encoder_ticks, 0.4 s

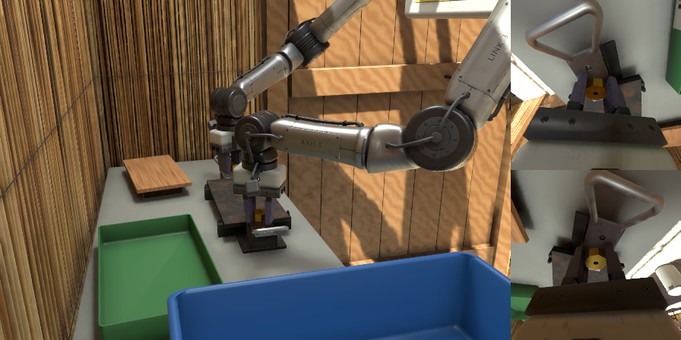R joints 30 49 -59 87 54 -70 -84, 448 -350 884, 0 0 -100, -88 -47 0, 29. L joints 23 -1 -46 75 16 -92 102, 450 -13 883, 0 0 -100, 85 -52 0, 29. Torso joints 552. Base. Camera 657 845 1265, -21 -93 -31, -97 23 -2
2384,2601,1372,3038,2657,1250,1094,29,2314,2039,1529,2897,2228,1002,3213,29,552,0,0,2048

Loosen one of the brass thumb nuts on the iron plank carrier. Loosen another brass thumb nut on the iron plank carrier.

2430,2619,1297,3041,2686,1282,683,39,2269,1989,1625,2900,2136,985,3512,39,551,0,0,2048
